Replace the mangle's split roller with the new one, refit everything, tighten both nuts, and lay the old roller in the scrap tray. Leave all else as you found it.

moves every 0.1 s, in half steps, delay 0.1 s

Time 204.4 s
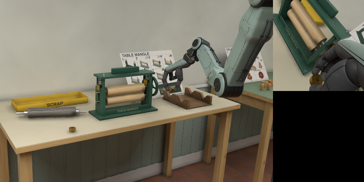C516 R551602644500600501411499546019t520538649i531578650m507575650r486551568e596576554

R474408519499490501500
R460416528500486500500
R444428535499480499500
R433442541497476500500
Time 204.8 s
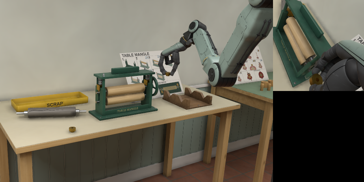C516 R544583649500600500407500538019t520538649i531578650m507575650r486552568e592568566

R426458548499474501500
R422470550501472501500
R430478544501476501500
R436480538501478501500
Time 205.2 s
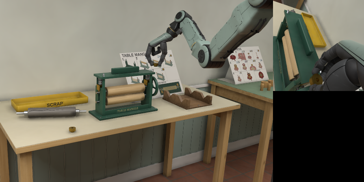C516 R527574659500600499402500518019t520538649i531578650m507575650r486552568e582552582

R446488534501482501500
R458500526503486503500
R475508518503490503500
R490506507
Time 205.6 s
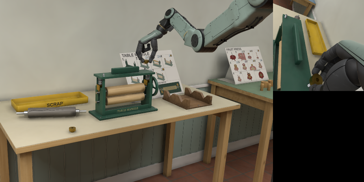C516 R516573666500600499400500504019t520538649i531578650m507575650r486552568e575536591

hold
hold
hold
R501516501
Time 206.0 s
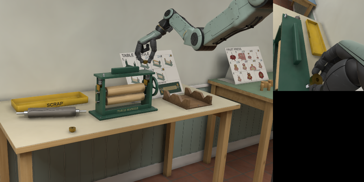C516 R516573667499600500400499504019t520538649i531578650m507575650r486552568e575535592

R501530501499502501500
R500528500
R500516500
R500510500
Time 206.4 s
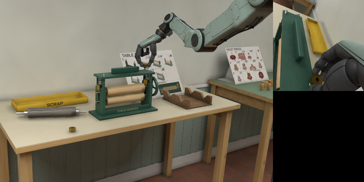C516 R516579667499600499400499505019t520538649i531578650m507575650r486552568e575536591

R500510500
R500506500i498491497
hold
hold
